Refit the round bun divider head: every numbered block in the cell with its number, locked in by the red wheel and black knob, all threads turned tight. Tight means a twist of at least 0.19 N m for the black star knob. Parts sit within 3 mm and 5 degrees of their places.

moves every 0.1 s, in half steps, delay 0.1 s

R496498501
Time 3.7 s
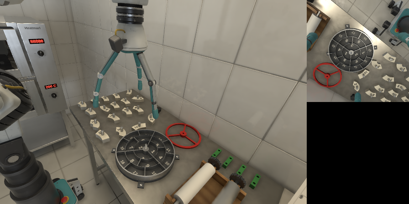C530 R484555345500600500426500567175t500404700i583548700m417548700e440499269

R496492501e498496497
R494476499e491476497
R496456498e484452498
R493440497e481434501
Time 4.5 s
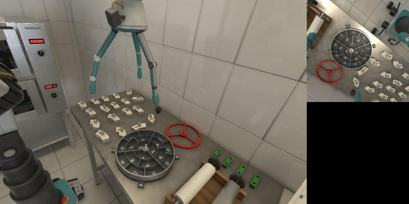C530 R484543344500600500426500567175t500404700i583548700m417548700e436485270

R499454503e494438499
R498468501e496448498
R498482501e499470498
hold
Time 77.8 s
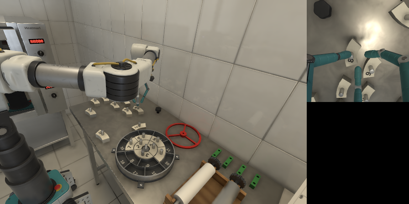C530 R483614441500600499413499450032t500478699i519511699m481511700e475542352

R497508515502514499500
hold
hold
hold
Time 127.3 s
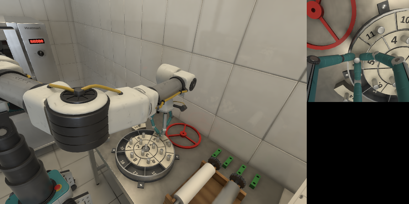C530 R514620383499600503420501440009t500487699i509505699m492504700e465542307

hold
hold
R497498499t500510497i491493496m509492496
R497494499t500504499i496497499m504497499
R497480499t500499500i501500500m499500500
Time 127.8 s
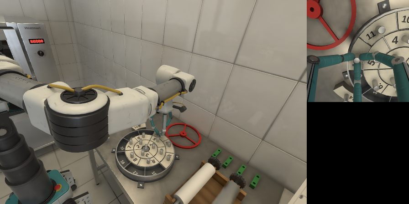C530 R514621383499600503420501440009t500487699i509505699m492504699e465542307

R497464502t500499500i501500500m499500500
R492446509t500499500i501501500m499501500
R482442521500502500500t500498500i502501500m498501500
R465456547500504500500t500495500i504503500m495503500e513490523
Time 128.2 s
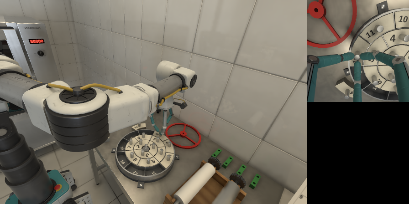C530 R514616384499600503420501440013t500485699i511506699m490505700e465541307

R447474576500508500500t500492500i508505500m491506500e518498540
R426488609499510498500t500495500e525504557
R412494628499512498500
R404496639499514498500
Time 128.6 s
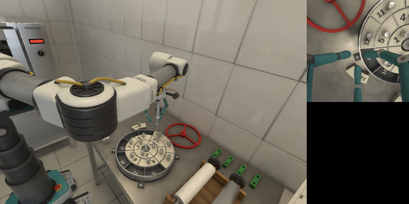C530 R505612397499600503418501443031t500477699i519510699m482510700e467541313

R400496644498514501500
R400496644498514501500
R400496644498514501500
R400498644500514500500
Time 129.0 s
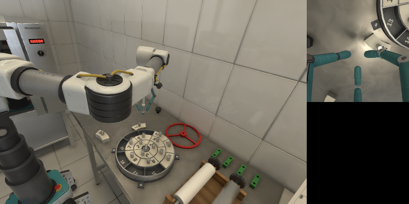C530 R490612420500600501414500450032t500477699i519511699m481511700e473543329

R400498644500514500500
R400496644500514500500
R402498643500514500500
R407502635499514498500e485504637
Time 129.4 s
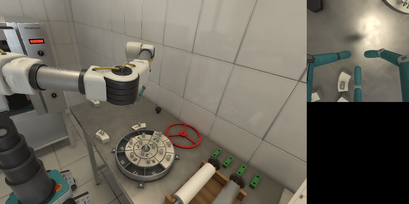C530 R474612443500600501410500457032t500477699i519511699m481511700e475545352

R413508623499512498500
R431516594
R451524564500506500500
R474520535
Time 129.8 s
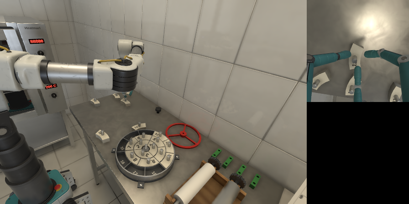C530 R461614463500600500407500462032t500477699i519511699m481511700e472546373

hold
R494502506
hold
hold
hold
